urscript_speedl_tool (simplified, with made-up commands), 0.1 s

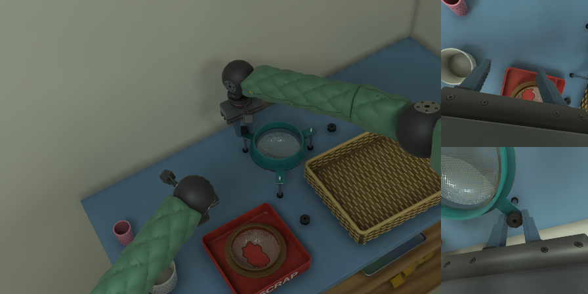R -42 1188 1042, 0 100 0, -90 0 -44, 26. L -170 1119 722, -14 91 39, 85 -9 51, 80. Camera 1288, -7 77 64, 100 9 0

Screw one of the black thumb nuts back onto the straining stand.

right: speedl(in_tool([0.001, 0.000, 0.000, -0.03, -0.07, 1.96]), a=5)
right: rq_move(255)
left: speedl(in_tool([0.000, 0.000, 0.000, 0.00, 0.00, 0.00]), a=5)
left: rq_move(71)
